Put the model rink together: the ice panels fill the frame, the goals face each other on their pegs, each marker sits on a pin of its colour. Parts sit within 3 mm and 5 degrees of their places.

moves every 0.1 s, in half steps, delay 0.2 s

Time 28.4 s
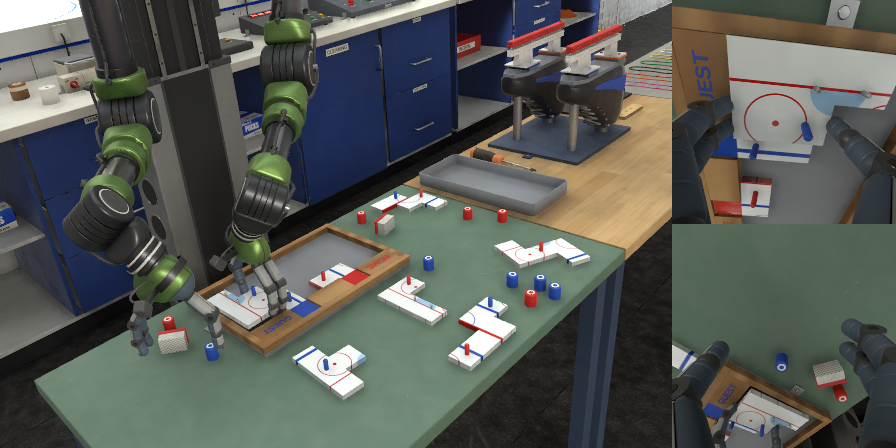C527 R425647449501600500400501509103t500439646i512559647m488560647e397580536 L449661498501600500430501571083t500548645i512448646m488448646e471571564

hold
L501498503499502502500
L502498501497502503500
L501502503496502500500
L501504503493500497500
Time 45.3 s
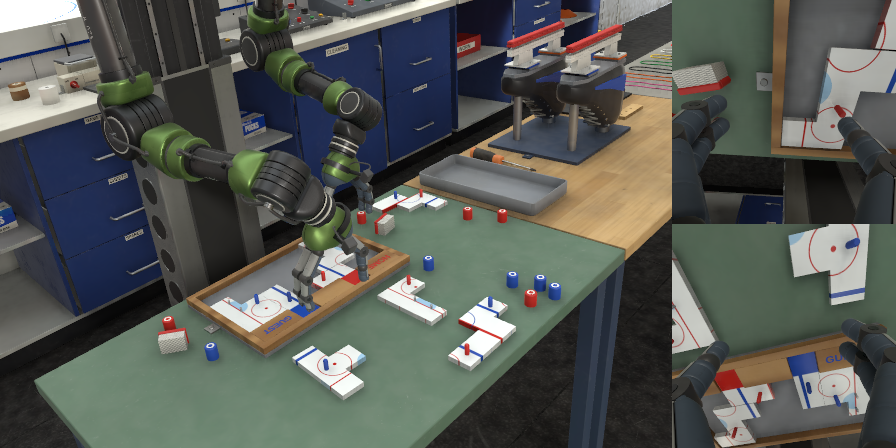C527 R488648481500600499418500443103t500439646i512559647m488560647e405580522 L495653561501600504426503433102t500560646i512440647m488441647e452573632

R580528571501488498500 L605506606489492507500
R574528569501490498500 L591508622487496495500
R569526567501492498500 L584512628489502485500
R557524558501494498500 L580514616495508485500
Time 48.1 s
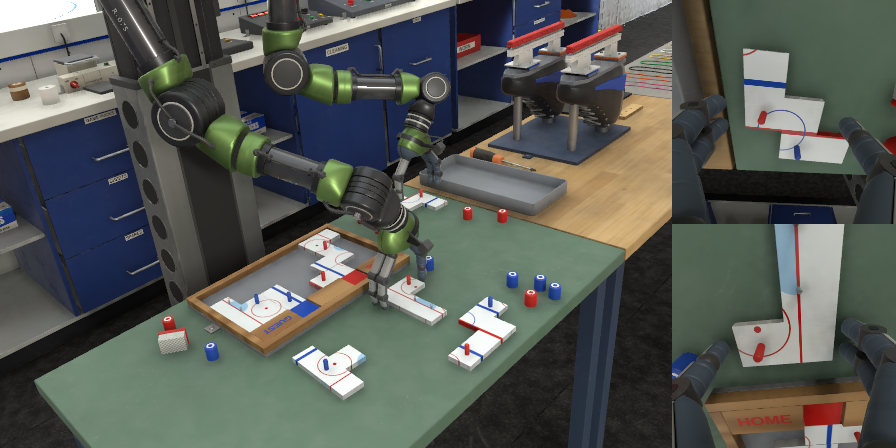C527 R517667506500600500427500432103t500439646i512559647m488560647e429574517 L536659601502600500424502435103t500561646i512440647m488440647e466580603

R498502499t500504500i500496500
Rt500504500m500496500
R497500501t500504500i500496500m500495500
Rt500504500i500495500m500495500
Rt500504500m500495500
Rt500505500i500495500m500495500
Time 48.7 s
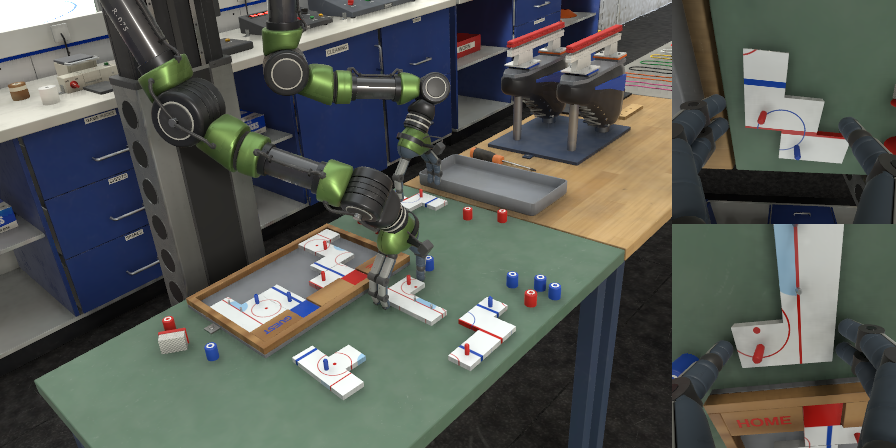C527 R517668506500600499427499432095t500443646i512556647m488555647e430574517 L536659601502600500424502435103t500561646i512440647m488440647e466580603

Rt500505500i500495500m500495500
Rt500505500i500495500m500494500
R497498501502498501500t500499500i500495500m500499500
R497484503502492501500t500505500i500496500m500496500
R495468509500478500500t500514500i500490501m500489501
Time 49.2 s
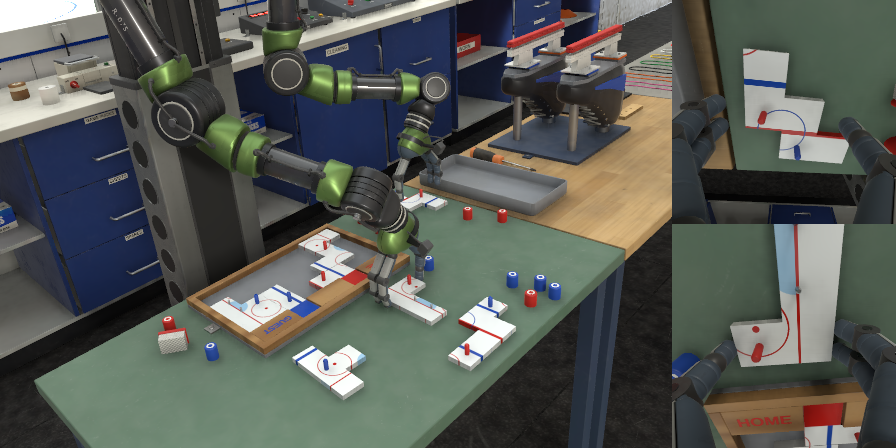C527 R517668506500600499427499432087t500448645i512552646m488551646e429574517 L536659601502600500424502435103t500561646i512440647m488440647e466580603

R489452517500452500500t500524498i500484500m500483500
R481446527500424500500t500525498i500482500m500481500
R478446535500398500500t500525498i500480499m500480499
R476452540500380500500m500479499
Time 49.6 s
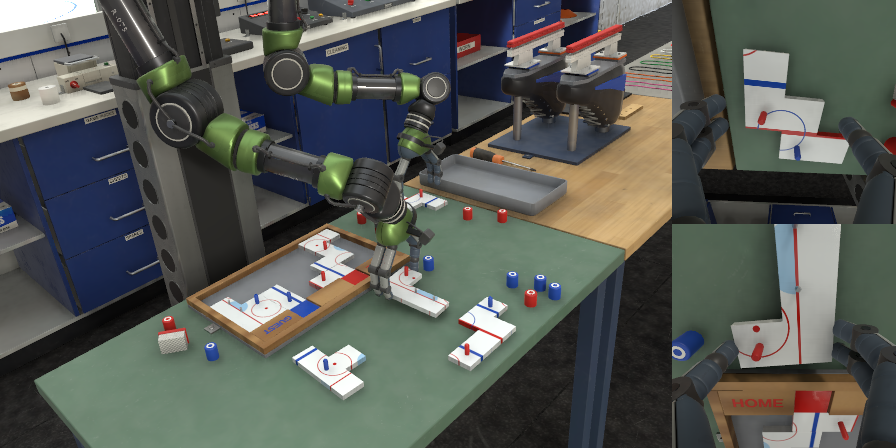C527 R516664507500600500435499424084t500449645i512551647m488550646e428575517 L536659601502600500424502435103t500561646i512440647m488440647e466580603

R475466544500370500500
R474476546500366500500
R480484548498364499500
R488488549495366496500
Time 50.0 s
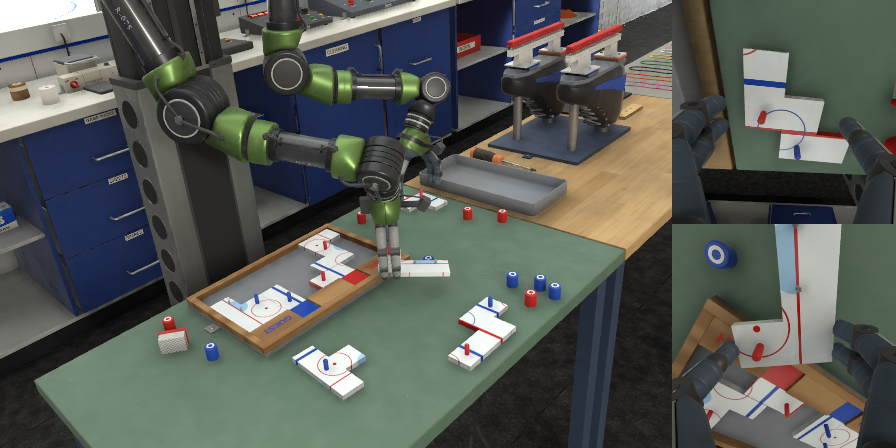C527 R512656513500600499496499400083t500450645i512551647m488550646e432574518 L536659601502600500424502435103t500561646i512440647m488440647e466580603

R506490552490366488500
R519492552486368482500
R518494548487370478500
R506498541488370481500
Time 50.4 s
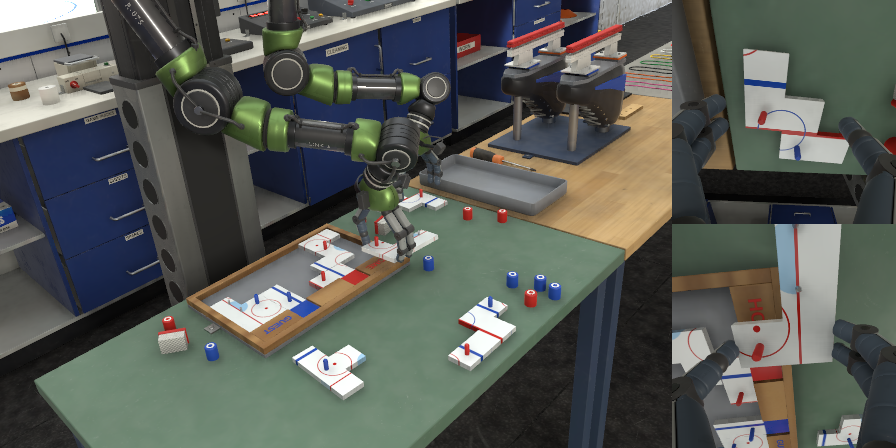C527 R511653523507600497576493436083t500450645i512551647m488550646e438571521 L536659601502600500424502435103t500561646i512440647m488440647e466580603

R478508535492370493500
R453520534491370507500
R438528534488382519500
R433530535488398525500
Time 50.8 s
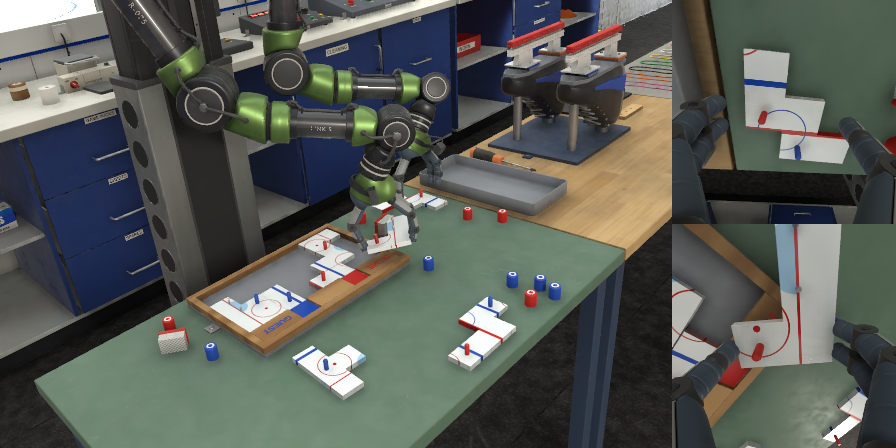C527 R512654530518598501598482509083t500450645i512551647m488550646e436572528 L536659601502600500424502435103t500561646i512440647m488440647e466580603

R446530529489424524500
R462528522494448517500
R479520511496472509500
hold
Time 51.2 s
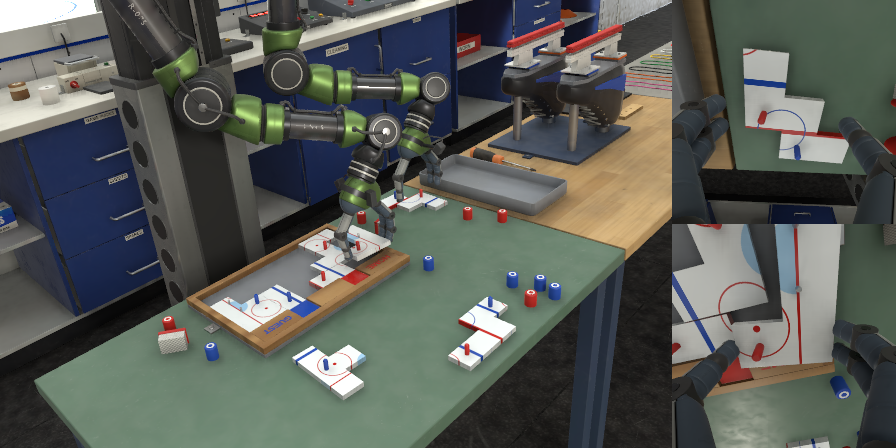C527 R501659535503600501578497563083t500450645i512551647m488550646e433573532 L536659601502600500424502435103t500561646i512440647m488440647e466580603

hold
hold
hold
hold
R496498499502498501500 L498504499499502502500
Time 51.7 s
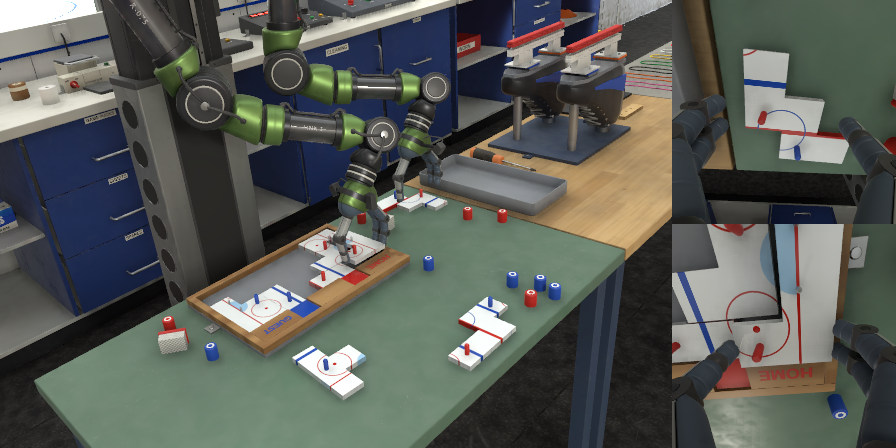C527 R500661536500600500572500569083t500450645i512551647m488550646e433573534 L536659601502600500424502435103t500561646i512440647m488440647e466580603

R493498497504496500500 L498508499
R493500497501496496500 L500516500499502504500
R494502500498498493500 L500518500
R494502500495500492500 L498522499
R496502500493500489500 L498522499
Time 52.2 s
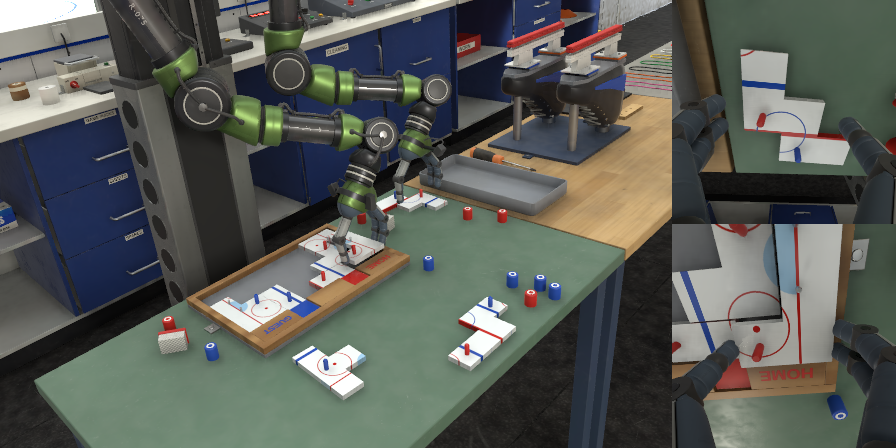C527 R499661536500600502571499570083t500450645i512551647m488550646e432574533 L536660601501600500424501435103t500561646i512440647m488440647e467580603

R496502500495500490500 L498522499500500500500
R496502500497500492500 L497518501
R497500503498500495500 L497514501
R499500504 L498510499
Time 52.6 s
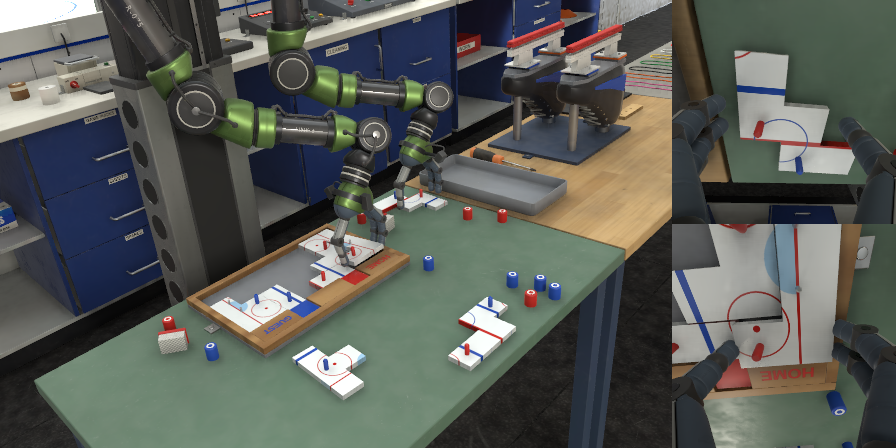C527 R499662536505600499571497570083t500450645i512551647m488550646e429575533 L536664601500600500424500436103t500561646i512440647m488440647e469580603

L498506499
hold
hold
hold
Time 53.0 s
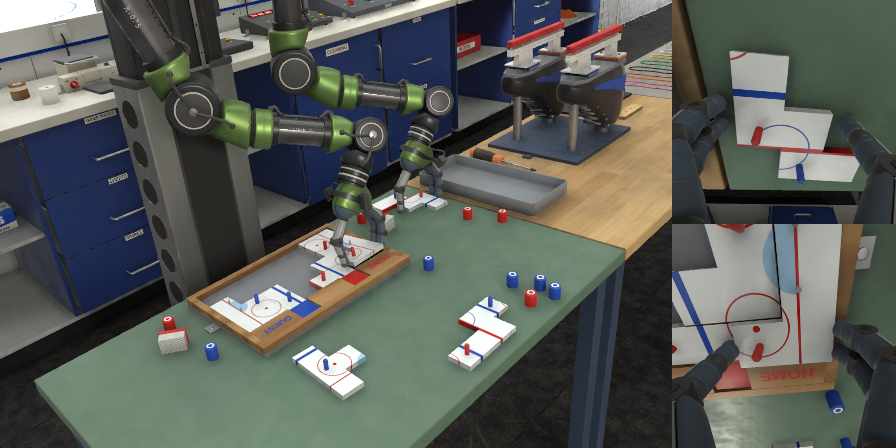C527 R499662536508600497571496570083t500450645i512550647m488550646e428575533 L536667601500600500424500436103t500561646i512440647m488440647e470580603

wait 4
R497500501t500513500i500490500m500490500 Lt500495500i500504500m500504500
Rt500501500i500500501m500500501
R497502501t500498500i500502500m500502500 Lt500495500i500504500
Rt500498500i500503500m500503500 Lt500495500i500505500m500504500
Rt500497500i500504500m500503500 Lt500495500i500505500m500504500
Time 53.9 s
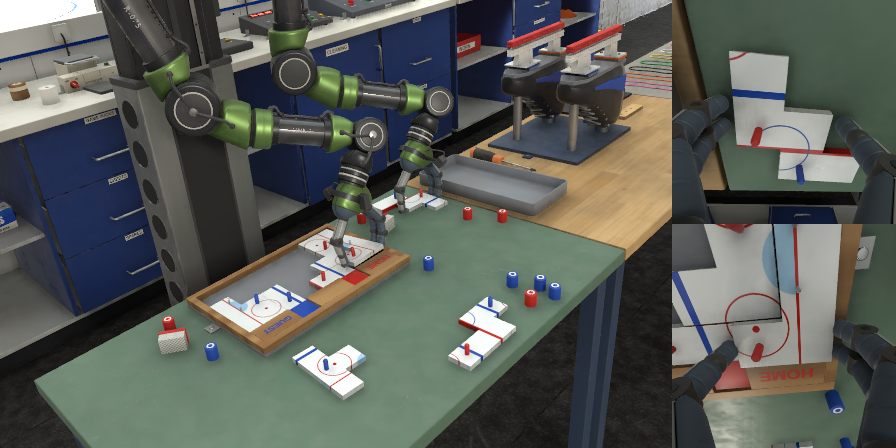C527 R499662536508600497571496570085t500449645i512551647m488551647e428575533 L536667601500600500424500436097t500558646i512442647m488443647e470580603

R498500499t500495500i500506500m500505500 Lt500495500i500505500m500504500
R498496499i500507500m500503500 Lt500495500i500505500m500504500
R498490499i500506500 Lt500499500i500505500m500504500
R497482501i500501500 Li500499500m500505500
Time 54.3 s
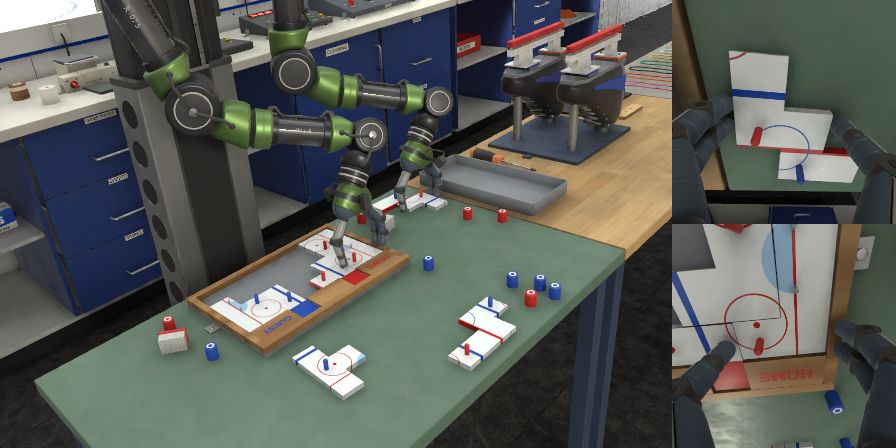C527 R499662536508600498571496570094t500444645i512555647m488555647e428575533 L536667601500600500424500436087t500552645i512447647m488447647e470580603

R496476500i500498500 Lt500495500i500503500m500503500
R496476500 Lt500485500i500510501m500508501
R496482500t500500501 Lt500476498i500517500m500515500
R498490499 Lt500475498i500519500m500518500
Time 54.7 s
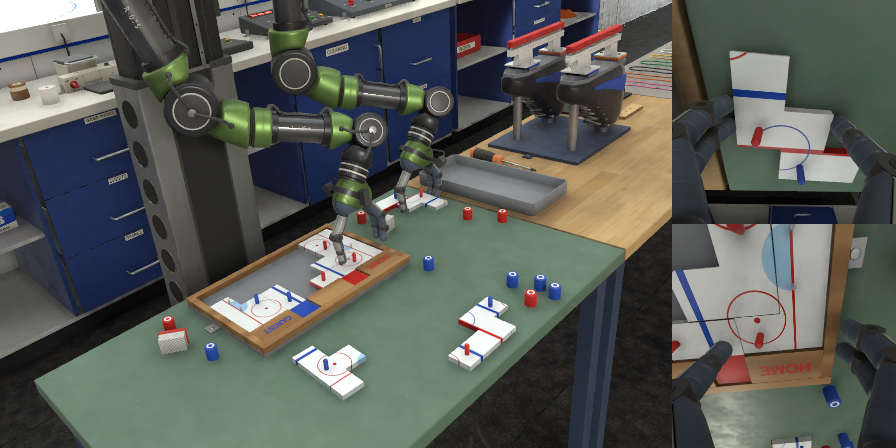C527 R499659536508600497571496570097t500442645i512557647m488556647e427576533 L536667601500600500424500436086t500552645i512448647m488448647e470580603

Rt500501500 Lt500476497i500521499m500520499
hold
hold
hold
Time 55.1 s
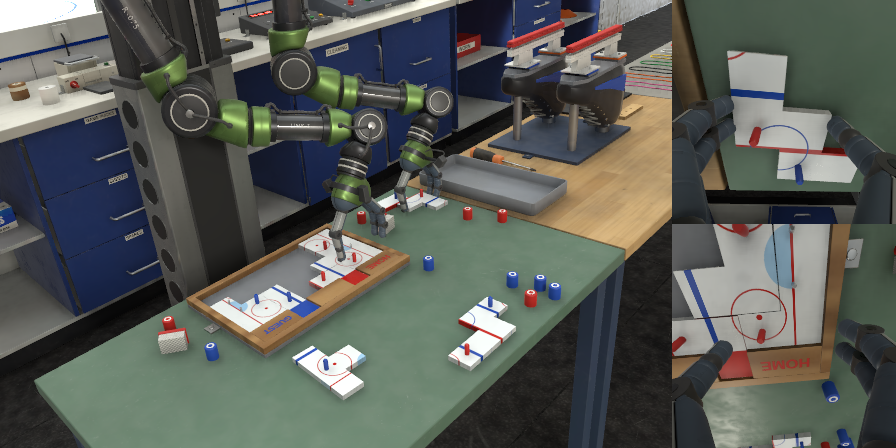C527 R499658536508600497571496570096t500443645i512556647m488556647e426576533 L536667601500600500424500436083t500549645i512448647m488448647e470580603

hold
hold
R496498500
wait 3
R495496492500498500500t500505500i500496500m500496500 L493486497501506498500
R493490485500496500500t500513500i500488500m500489500 L489470489502514494500
R487484472500492500500t500513500m500488500 L478448473503536486500
